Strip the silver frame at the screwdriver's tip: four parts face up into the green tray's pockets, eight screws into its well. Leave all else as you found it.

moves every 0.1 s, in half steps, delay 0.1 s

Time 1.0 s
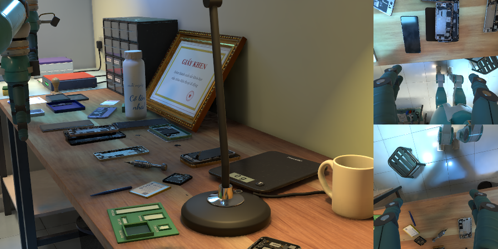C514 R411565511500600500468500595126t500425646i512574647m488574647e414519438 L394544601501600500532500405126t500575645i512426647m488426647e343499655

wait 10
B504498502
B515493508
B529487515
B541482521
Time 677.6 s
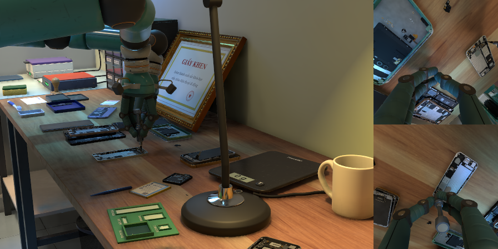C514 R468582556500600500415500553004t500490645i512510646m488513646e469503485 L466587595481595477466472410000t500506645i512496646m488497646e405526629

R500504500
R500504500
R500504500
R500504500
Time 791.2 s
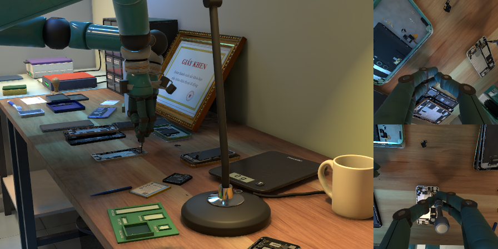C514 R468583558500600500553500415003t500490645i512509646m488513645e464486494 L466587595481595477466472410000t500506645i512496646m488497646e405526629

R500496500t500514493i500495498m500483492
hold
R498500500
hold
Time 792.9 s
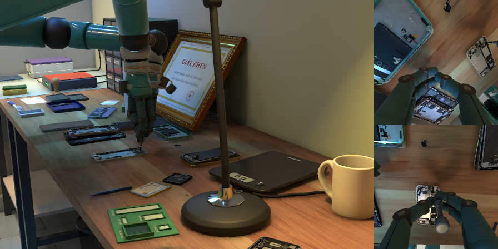C514 R467583558500600500553500415003t500491645i512509646m488513645e464487494 L466587595481595477467472410000t500506645i512496646m488497646e405526629

hold
hold
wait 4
R500500498
R500498498
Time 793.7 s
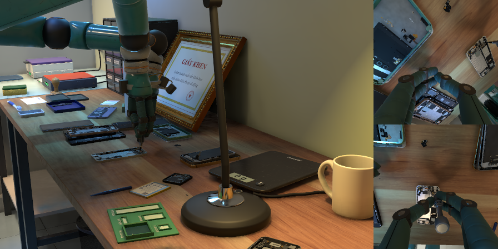C514 R467583558500600500553500415003t500490645i512509646m488513645e464487494 L466587595481595477466472410000t500506645i512496646m488497646e405526629

R500496500t500518491i500491496m500480491
R500498500t500514494i500494498m500483493
hold
R500504500t500515493i500494497
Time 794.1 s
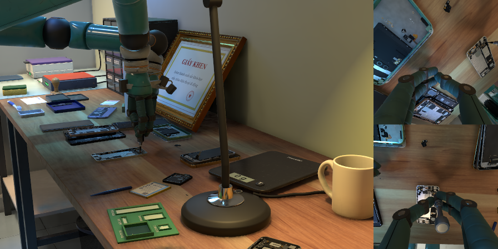C514 R467583558500600500553500415004t500490645i512509646m488513646e464486493 L466587595481595477466472410000t500506645i512496646m488497646e405526629

R500504500
R500504500
hold
Rt500517492i500492497m500482492
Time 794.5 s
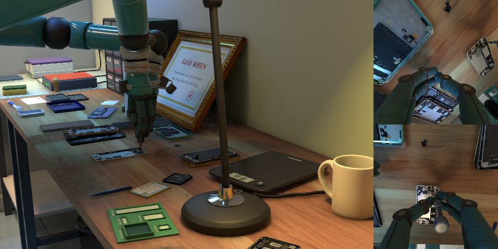C514 R467583558500600500553500415004t500490645i512509646m488513646e464487493 L466587595481595477466472410000t500506645i512496646m488497646e405526629

Rt500519490i500491496m500480491
Rt500521488i500489495m500479489
hold
hold
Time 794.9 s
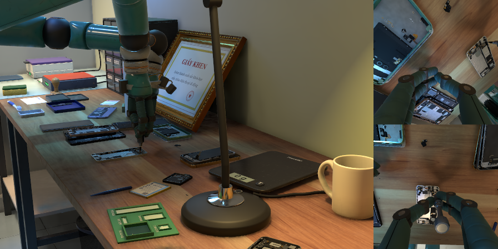C514 R467583558500600500553500415003t500491645i512509646m488513645e464487493 L466587595481595477467472410000t500506645i512496646m488497646e405526629

Rt500520489
hold
hold
hold
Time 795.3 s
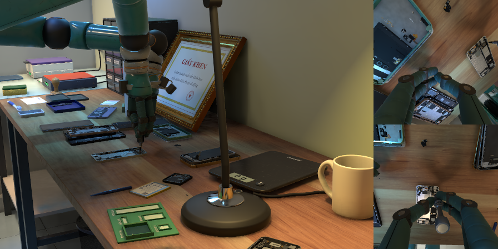C514 R467583558500600500553500415003t500491645i512509646m488513645e464487493 L466587595481595477467472410000t500506645i512496646m488497646e405526629

hold
hold
hold
hold
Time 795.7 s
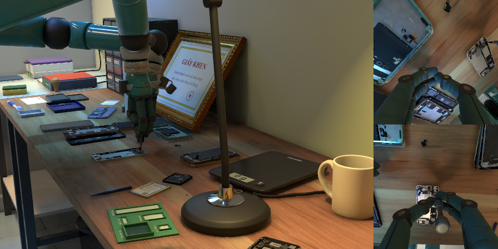C514 R467583558500600500553500415003t500491645i512509646m488513645e464487493 L466587595481595477466472410000t500506645i512496646m488497646e405526629

R500502500500472500500
R498502500500440500500e502504498
R498504500500418500500
R498504500498404500500
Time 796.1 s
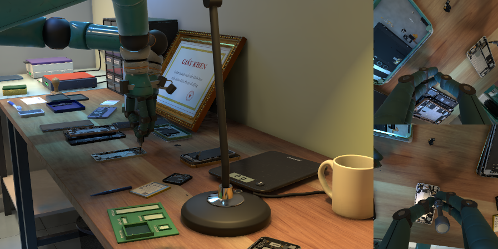C514 R467583558500600500575500434003t500491645i512509646m488513645e465488493 L466587595481595477466472410000t500506645i512496646m488497646e405526629

R498504498498398500500
R498504498500398500500e505512493
R497504496500398500500
R497504496500398500500
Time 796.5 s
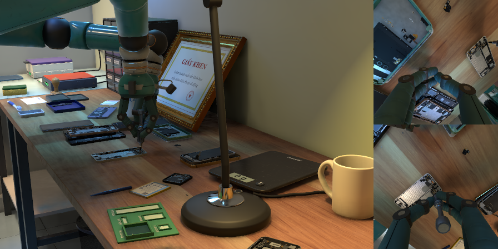C514 R467583558500600500600500502003t500491645i512509646m488513645e466491491 L466587595481595477467472410000t500506645i512496646m488497646e405526628

R499504496498398500500e505514493
R499504496498404500500
R500504498500438500500
hold
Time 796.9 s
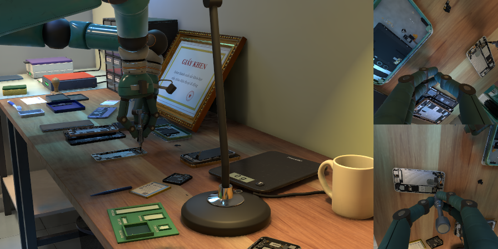C514 R466583557500600500579500561003t500491645i512509646m488513645e467493490 L466587595481595477466472410000t500506645i512496646m488497646e405526628

R500504498500496500500
hold
hold
hold
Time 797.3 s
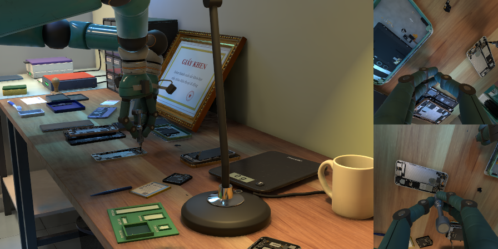C514 R466583557500600500572500569003t500491645i512509646m488513645e467493489 L466587595481595477467472410000t500506645i512496646m488497646e405526628

hold
hold
hold
hold
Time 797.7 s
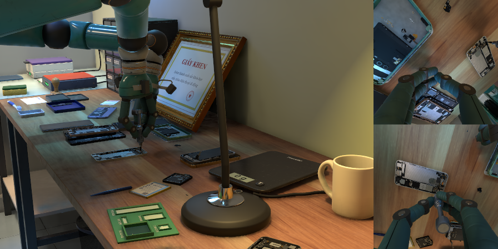C514 R466583557500600500572500569003t500491645i512509646m488513645e467493489 L466587595481595477466472410000t500506645i512496646m488497646e405526628

hold
hold
hold
R500504500500496500500
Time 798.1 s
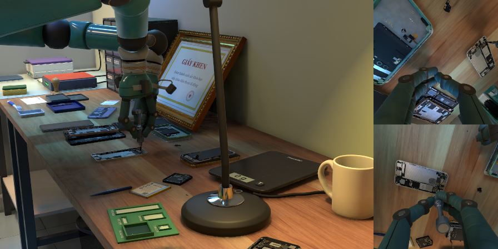C514 R466583557500600500572500569003t500491645i512509646m488513645e467493489 L466587595481595477466472410000t500506645i512496646m488497646e405526628

R500504498498472500500
R500504498498442500500e500502500
R499504496500418500500
R499504496500404500500
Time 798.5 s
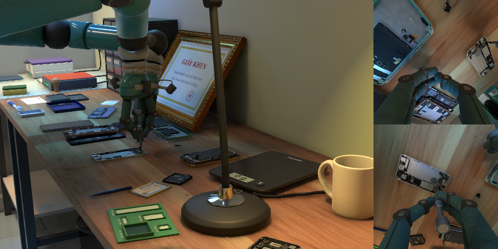C514 R466583557500600500556500583003t500491645i512509646m488513645e467494489 L466587595481595477466472410000t500506645i512496646m488497646e405526628

R501504496498398500500e503510495
R503504495498396500500
R504504497498396500500
R502504498500396500500e503510495
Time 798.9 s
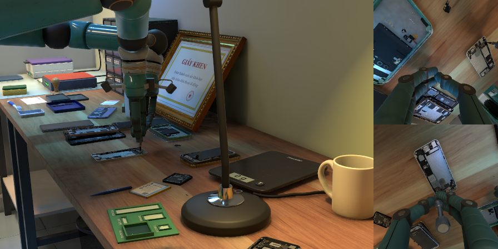C514 R467583556500600500477500597003t500491645i512509646m488513645e468497487 L466587595481595477467472410000t500506645i512496646m488497646e405526628

R502504498500396500500
R502504498498402500500
R502504498498438500500
R502504500500476500500
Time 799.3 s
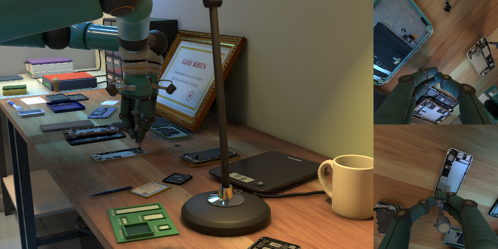C514 R467583556500600500419500558003t500491645i512509646m488513645e468498486 L466587595481595477466472410000t500506645i512496646m488497646e405526629

hold
hold
hold
hold
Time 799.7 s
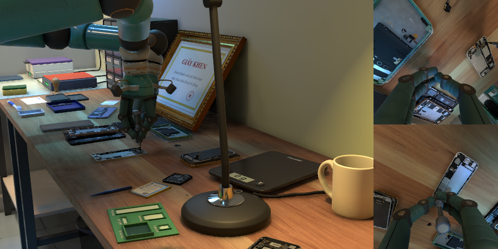C514 R467583556500600500416500554003t500491645i512509646m488513645e468498486 L466587595481595477466472410000t500506645i512496646m488497646e405526629

hold
hold
hold
hold
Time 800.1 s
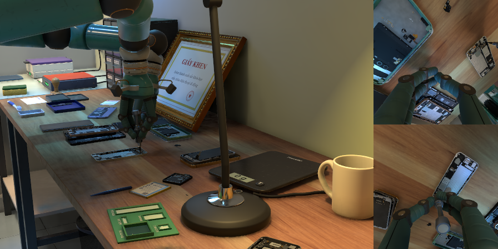C514 R467583556500600500416500554003t500491645i512509646m488513645e468498486 L466587595481595477467472410000t500506645i512496646m488497646e405526629

hold
hold
hold
hold
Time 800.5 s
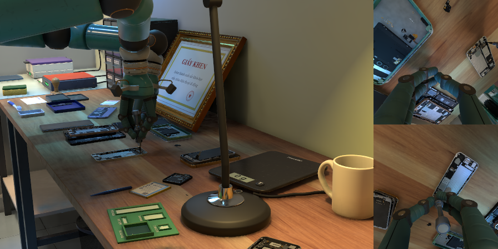C514 R467583556500600500416500554003t500491645i512509646m488513645e468498486 L466587595481595477466472410000t500506645i512496646m488497646e405526629

R500504498500472500500e499494504
R502504500498440500500
R502504500498416500500
R504504501500404500500
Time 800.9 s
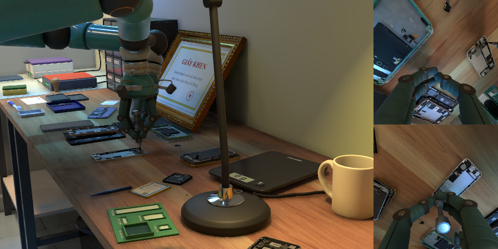C514 R467583556500600500402500519003t500491645i512509646m488513645e469499486 L466587595481595477466472410000t500506645i512496646m488497646e405526629

R504504501500398500500e502508498
R502504502498396498500
R500504502498396498500
R500504502498396500500e501506504
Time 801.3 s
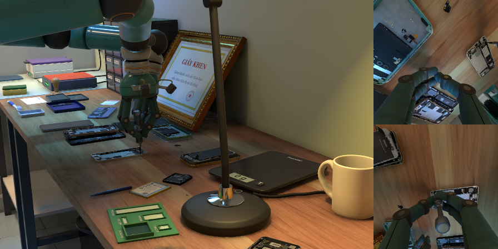C514 R468583557500600500416500446003t500491645i512509646m488513645e469501486 L466587595481595477467472410000t500506645i512496646m488497646e405526629

R500504502500396500500
R501504504500402500500
R500504502498438500500
hold
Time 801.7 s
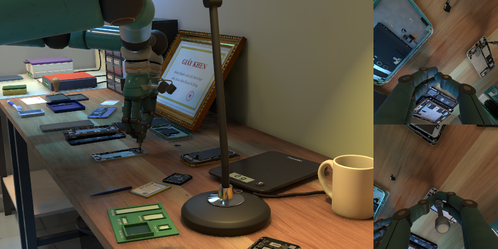C514 R468583557500600500465500406003t500491645i512509646m488513645e469502486 L466587595481595477467472410000t500506645i512496646m488497646e405526628

R500504500500496500500
hold
hold
hold
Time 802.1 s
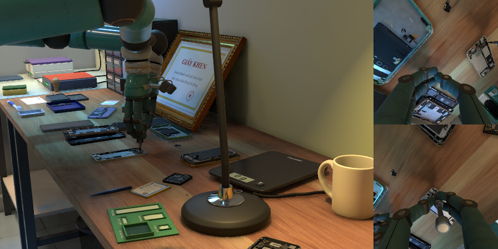C514 R468583557500600500467500406003t500491645i512509646m488513645e469502486 L466587595481595477466472410000t500506645i512496646m488497646e405526628

hold
hold
hold
hold
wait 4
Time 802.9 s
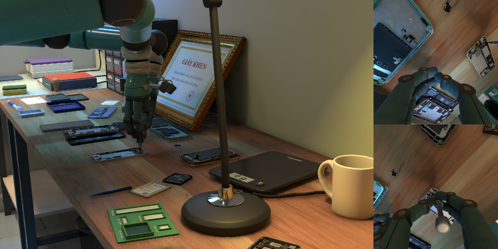C514 R468583557500600500467500406003t500491645i512509646m488513645e469502486 L466587595481595477467472410000t500506645i512496646m488497646e405526628

R500498500
R500494500
Rt500518491i500490496m500481492
Rt500514494i500493498m500484494
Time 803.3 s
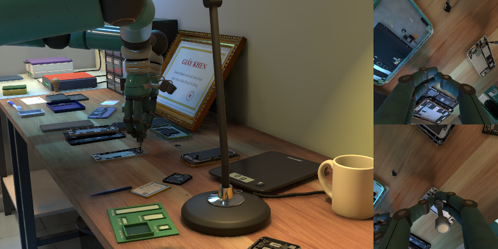C514 R468583557500600500467500406003t500491645i512509646m488513645e469502486 L466587595481595477467472410000t500506645i512496646m488497646e405526628

Ri500493497
hold
R500502498
hold
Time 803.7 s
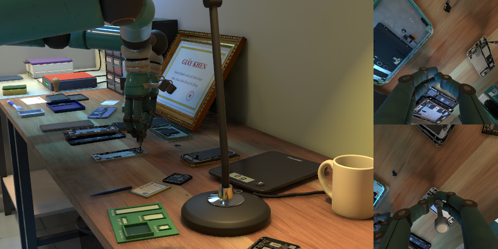C514 R468582557500600500466500406004t500490645i512509646m488513646e469502486 L466587595481595477466472410000t500506645i512496646m488497646e405526628

R500504500
R500504500
R500504500
R500506500
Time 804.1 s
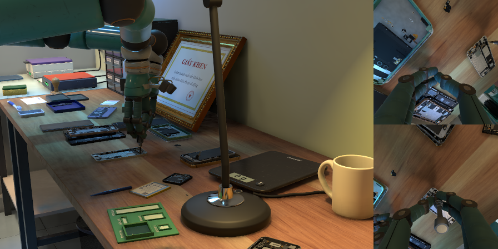C514 R468583557500600500466500406004t500490645i512509646m488513646e469502486 L466587595481595477466472410000t500506645i512496646m488497646e405526628

Rt500517491i500492496m500482492
Rt500519490i500490496m500480491
Rt500521488i500488495m500479490
Rt500521489
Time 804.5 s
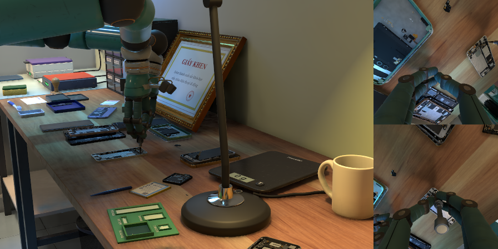C514 R468583557500600500466500406003t500491645i512509646m488513646e469502486 L466587595481595477467472410000t500506645i512496646m488497646e405526628

hold
hold
hold
hold
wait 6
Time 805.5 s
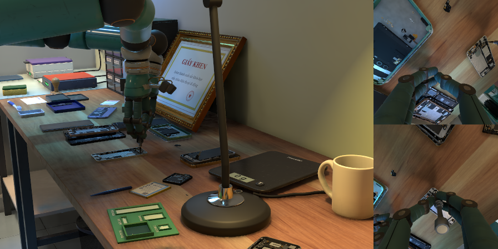C514 R468583557500600500466500406003t500491645i512509646m488513646e469502486 L466587595481595477466472410000t500506645i512496646m488497646e405526628

R500500500
R500498500
R500498500
Rt500515492i500493497m500483492
